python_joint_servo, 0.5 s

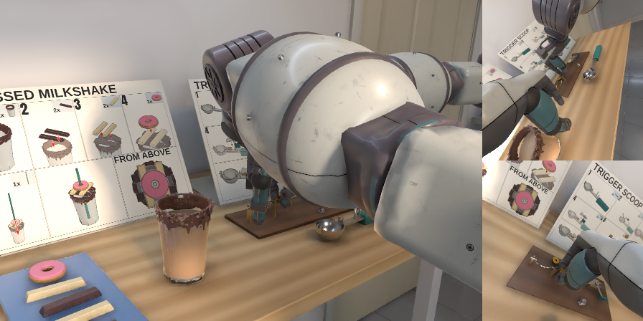R joints 134 -6 -94 73 -120 88 -87, 814 295 50, 3 0 -100, 98 -21 3, 0, tips 22 43 153, 25 71 155, 9 54 88. L joints -26 100 72 98 115 -67 -33, 695 478 116, 0 0 -100, -66 75 0, 22, tips 22 -29 153, 23 -87 155, 8 -54 93. Torso joints 270. Camera 223 967 396, 70 -66 -29, -68 -73 2
right.servo_j([2.341, -0.103, -1.649, 1.280, -2.093, 1.538, -1.525])
right.gripper.move(0.000)
right.move_thumb(0.022, 0.043, 0.153)
right.move_index(0.025, 0.071, 0.155)
right.move_middle(0.009, 0.054, 0.088)
left.servo_j([-0.452, 1.740, 1.260, 1.717, 2.009, -1.165, -0.584])
left.gripper.move(0.022)
left.move_thumb(0.022, -0.029, 0.153)
left.move_index(0.023, -0.087, 0.155)
left.move_middle(0.008, -0.054, 0.093)
torso.move(0.270)

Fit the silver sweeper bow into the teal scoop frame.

right.servo_j([2.390, -0.070, -1.615, 1.356, -2.056, 1.590, -1.512])
right.move_thumb(0.023, 0.054, 0.149)
right.move_index(0.026, 0.060, 0.151)
right.move_middle(0.009, 0.054, 0.081)
left.servo_j([-0.452, 1.740, 1.260, 1.719, 2.009, -1.165, -0.583])
left.move_thumb(0.021, -0.029, 0.153)
left.move_index(0.022, -0.087, 0.155)
